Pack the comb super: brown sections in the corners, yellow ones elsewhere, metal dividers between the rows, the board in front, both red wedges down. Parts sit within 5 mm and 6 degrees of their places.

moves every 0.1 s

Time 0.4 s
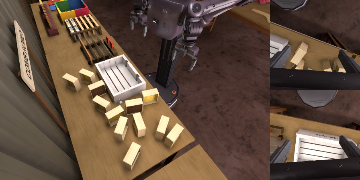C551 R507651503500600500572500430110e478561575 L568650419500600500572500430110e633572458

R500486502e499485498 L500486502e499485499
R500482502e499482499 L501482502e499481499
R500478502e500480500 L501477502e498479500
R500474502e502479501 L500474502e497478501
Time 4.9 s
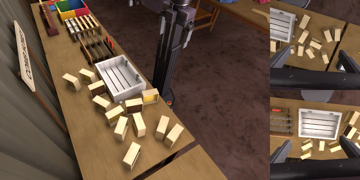C551 R484590475500600500563500423110e463499549 L535589385500600500563500423110e604510416

B543515481
B538513483
B532511486
B525508490
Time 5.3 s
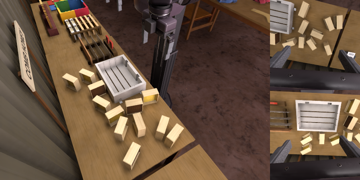C551 R473590463500600500560500420110e456499539 L520590371500600501559500420110e590510398

B517506493
B508503496
hold
hold
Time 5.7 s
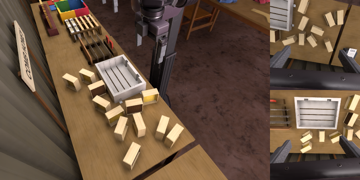C551 R469590460500600500558500419110e453499536 L514589367500600500558500419110e586511394

hold
hold
hold
hold
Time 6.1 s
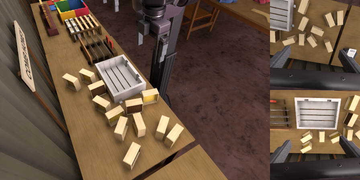C551 R469590460500600500558500419110e454499535 L514589367500600500558500419110e585510393

L501500501
L504500502500500501500
L507501500500500502500
L509503497500499502500
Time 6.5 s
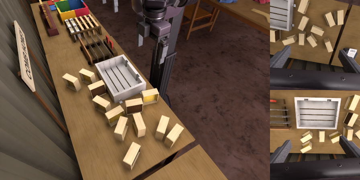C551 R469590460500600500558500419110e453499536 L515590366499600501558501419110e587512393

L511506495501499503500
L511508494502500504500
L511511494502500504500
L512514496502500505500
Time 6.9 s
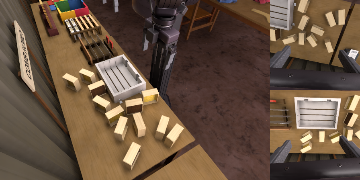C551 R469590460500600500558500419110e453499535 L519593363494600503559506419110e594517392

L512517498502501505500
L511521501503503505500
L508524503504504506500e515526493
L503527506504505506500e514531490
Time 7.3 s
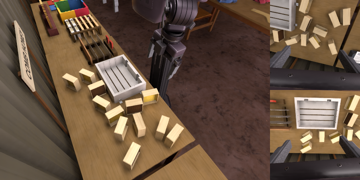C551 R469590460500600500558500419110e453499536 L525604362485598509554516418110e602528390

L499530510504507506500e511533489
L494532514504509506500e508535488
L489532519504511507500e504537487
L485531524503513507500e499538486
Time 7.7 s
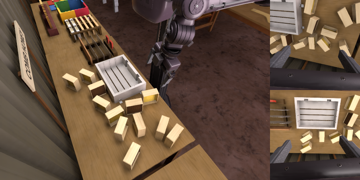C551 R469590460500600500558500419110e453499536 L522618367477596518541527413110e606543385

L481530529503515506500e495537484
L477528532502517505500e487536481
L475525534501519505500e483533480
L475523536500521505500e478527482
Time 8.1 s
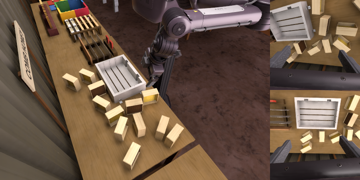C551 R469590460500600500558500419110e453499536 L513630379475593527518532407110e601559378

L476521536498522505500e475524482
L478518536497523504500e473522483
L481515535496524504500e470517483
L485513532494524503500e468506484
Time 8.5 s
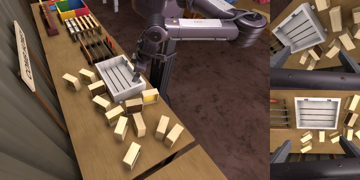C551 R469590460500600500558500419110e453499535 L502640396480592533478528407110e589568370

L489512528492523502500e467501486
L493511523492523501500e465497487
L496510519491522500500e468493490
L499509514490521500500e469492492
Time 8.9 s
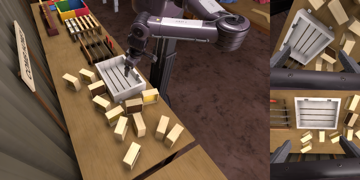C551 R469590460500600500558500419110e453499536 L498645405488595528449518416110e575567365

L502508509490520500500e473490494
L503507505491518499500e475488495
L504506501491516499500e476486498
L504505498491514499500e479487499
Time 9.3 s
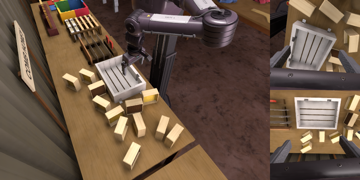C551 R469590460500600500558500419110e453499536 L499649408496599515424506435110e564562363

L504503497491512499500e482486499
L505503496492510498500e483488500
L504502495494508498500e486488501
L504501496496506499500e490491502
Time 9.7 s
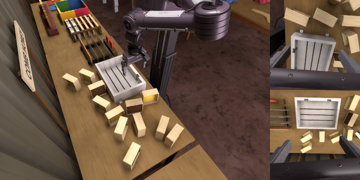C551 R469590460500600500558500419110e454500536 L501650405499600503415501448110e557556363

R501499502 L503500498497504499500
L502499499498503500500
L501499500499501500500
hold
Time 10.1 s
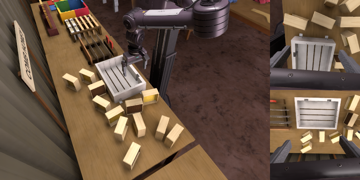C551 R469590460500600500558500419110e453499536 L501650404500600500413500452110e556555363

hold
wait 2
L501499503
hold
L501499503
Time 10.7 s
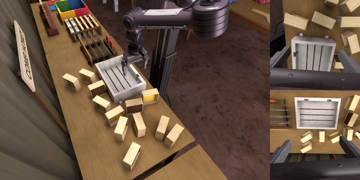C551 R469590460500600500558500419110e453499536 L501650405500600500413500451110e556555363

hold
hold
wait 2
R500500501499502500500
R499501501499505500500
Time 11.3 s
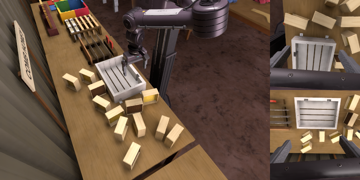C551 R469590460500600500557500418110e453499536 L502650405500600500413500451110e555555363

R498502501499508499500
R497502500499511499500
R496502500498514498500
R496503500497516498500
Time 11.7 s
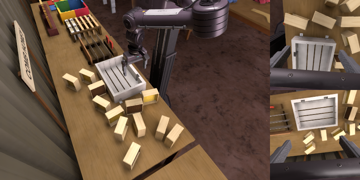C551 R468591459502600498543497410110e450501536 L502650405500600500413500451110e555555363

R495504500497519498500
R494505499498521497500
R492506499498524497500
R491507500498526497500
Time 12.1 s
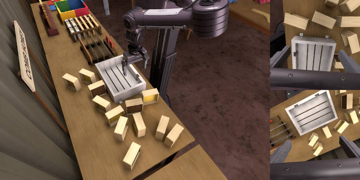C551 R464593458504600493511493401110e445505538 L502650405500600500413500451110e555555363

R491507500498528496500
R490508500498531495500e483517504
R489510501498533495500e482519505
R488511502499535494500e483518506
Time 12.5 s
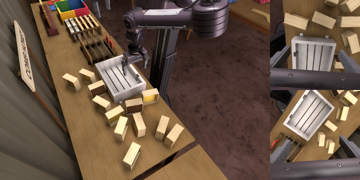C551 R460598458507599488464491407110e438512540 L502650405500600500413500451110e556555363

R488512503499537494500e484518506
R488514504500538494500
R487515506501540493500
R486516507501541492500
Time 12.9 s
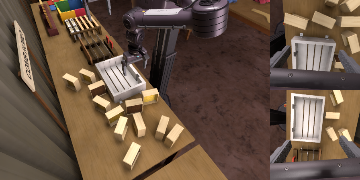C551 R454604459509598483418497443110e432520544 L501650405500600500413500451110e555555363

R486517508501542492500e487523510
R486518510502542493500e488524510
R486519511502543493500e490523510
R487520512503544492500e491523511
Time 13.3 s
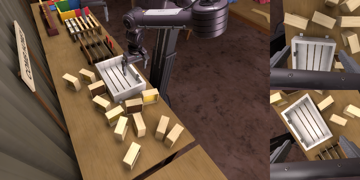C551 R447612463508598480401509505110e427530549 L501650405500600500413500451110e555555363

R488521514503544492500e493522511
R488521516504543493500e494522511
R489521518504543493500
R490522519504542493500
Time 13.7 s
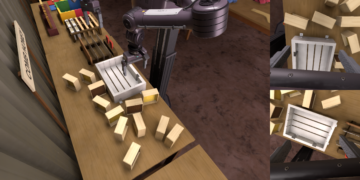C551 R442621468507598480422518560110e425540555 L501650405500600500413500451110e555555363

R491522521505541494500
R492522521505541494500
R493521522505540495500e500520512
R494520523505538496500
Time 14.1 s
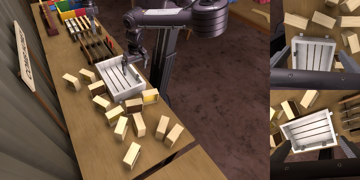C551 R437631477505598483475517595110e425549561 L501650405500600500413500451110e555555363

R496519523505536496500
R497518523505534497500
R497517523505532498500
R498515522505530498500
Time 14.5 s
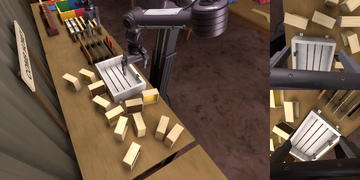C551 R435640489502599489535509593110e427555567 L501650405500600500413500451110e555555363

R500514521504528499500
R500513520504526500500e504511509
R501511518504523500500e503510507
R501509516503520499500
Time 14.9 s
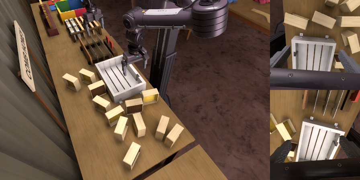C551 R434646497501600495569503572110e429559572 L501650405500600500413500451110e556555363

R501508515503517500500
R501506513503515500500
R502505511503512500500
R502504508502509500500
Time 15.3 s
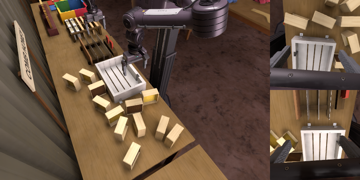C551 R434650503500600499584500554110e431561574 L501650405500600500413500451110e556555363

R502502505501506500500
R501501503
R501500502500501501500
hold
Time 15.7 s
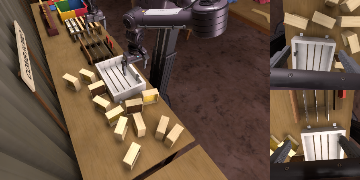C551 R434651505500600500587500548110e432561575 L501650405500600500413500451110e556555363

R501499500500500500500
R501499500
R501500501500500500460 L501501499500500500460
R498505503500500500460 L502505493500501500460
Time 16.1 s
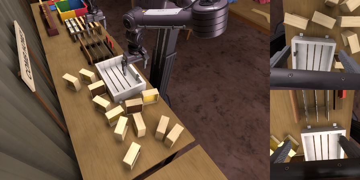C551 R434651505500600500588500548110e432561575 L501651405500600500413500451110e556555363

R493511506500500500460 L504510485500502500460
R488519511 L505518476500503500500
R483525515 L505524467500504501470e516507500
R480530517500500500460 L506528462499504500500e514510500
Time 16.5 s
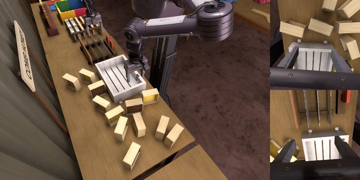C551 R429659509500600500588500548081e434563577 L503658394500600501410500455067e562558363

R479533518500500500460 L507529460499504500500e515516500
R478533519500500501460 L507530460500505500500
R478531518 L506529459500505501500
R481528516e497503498 L506529460499505501500e504513501
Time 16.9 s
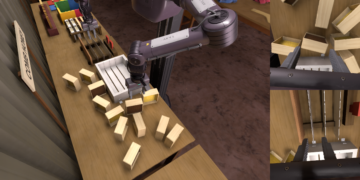C551 R419674517500600500587500548026e434565578 L505672376500600500408500462065e567564363

R485522513e498506498 L507529461499505501500e500514501
R490515510e499507498 L507529463500504500500
R494510507e499505498 L505528467500504500500
R497505503 L504527476
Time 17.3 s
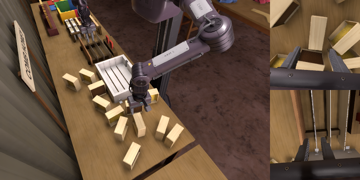C551 R414681521500600500587500548026e434568578 L507683361500600500405501467065e565569363

L502526486499502501500
L502521493e493515501
R501499501 L502515498
L502508501
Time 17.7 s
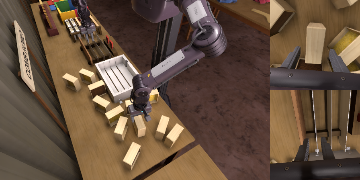C551 R413682522500600500587500548026e434568578 L508695355500600500405500470065e563574363

L500502501
hold
hold
hold
hold
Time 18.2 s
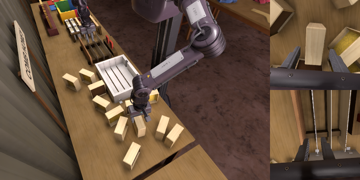C551 R413682522500600500588500548026e434568578 L508696355500600499405500470065e562575363

R502498501 L502499500
hold
hold
hold
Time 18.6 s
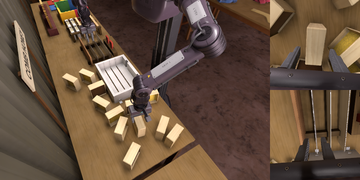C551 R413682522500600500588500548026e434568578 L508696355500600499405500470065e562574363

R498506505
R495514512
R492523519
R488530524e498510496
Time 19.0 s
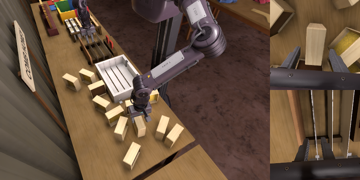C551 R410690528500600500587500548026e434569578 L508696355500600500405500470065e562574363

R488533525
R490532521499500500500
R494530513
R498528507
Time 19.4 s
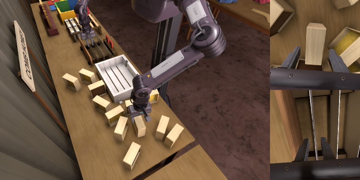C551 R406704536501600500587500548026e432574574 L508695355500600499405500470065e562575363

R500527502e493518485
R501527501
R501522501
R501515500
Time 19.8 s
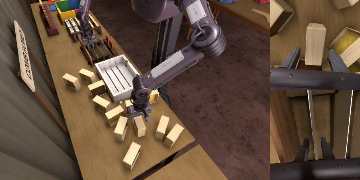C551 R406714536500600500587500548026e429581568 L508696355500600499405500470065e562574363

R501507500
hold
hold
R501499500500500500474
hold
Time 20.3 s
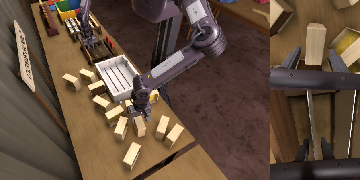C551 R406716536500600500588500548026e429582567 L508696355500600499405500470065e562574363

hold
R501500501
hold
hold
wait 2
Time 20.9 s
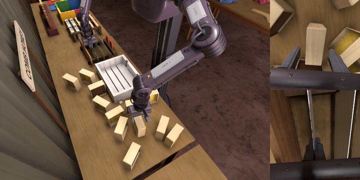C551 R406716536500600500587500548001e429582567 L508696355500600499405500470065e562574363

R501491500
R501480500
R500467500
R501457500
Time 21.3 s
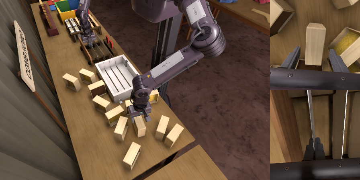C551 R406711536501600500587500549001e431577572 L508696355500600500405500470065e562574363

R505451495
R510451489
R517459480
R524469472
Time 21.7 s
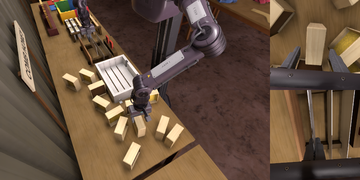C551 R410688531500600500587500548001e437570581 L508695355500600499405500470065e562574363

R529481465
R532491462
R533498461e480506474
R533501460
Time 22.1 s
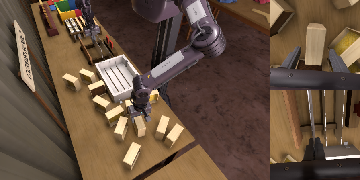C551 R423683514500600500588500548001e432571575 L508696355500600500405500470065e562574363

R532501460
R534501461
R534502461
R533502461e483514454
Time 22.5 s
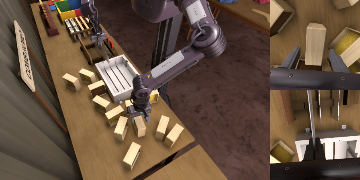C551 R436684499500600500588500548001e424577559 L508696355500600500405500470065e562574363

R533501461e486513450
R532501461e490514449
R533502461e495516448
R533501462e499515448
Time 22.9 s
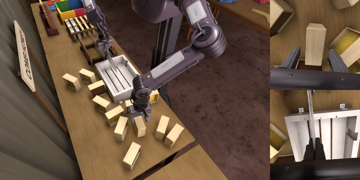C551 R452685478500600500588500548001e419583537 L508696355500600500405500470065e562575363

R532501462
R531501463
R528501468
R523502474
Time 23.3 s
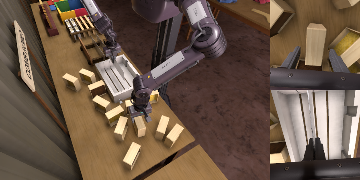C551 R464686463500600500588500548001e422590516 L508696355500600500405500470065e563574363

R516508482
R511513489
R505515495
R501514500
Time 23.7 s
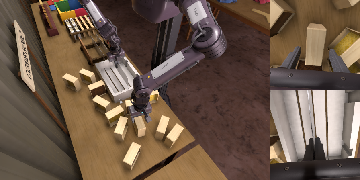C551 R470691455500600500588500548001e426595508 L508696355500600500405500470065e562574363

R500508501
hold
hold
hold
hold
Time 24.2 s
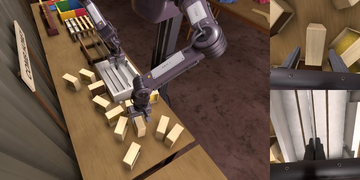C551 R470694455500600500588500548001e426596508 L508696355500600500405500470065e562574363

R500499502
R500499503
hold
hold
hold
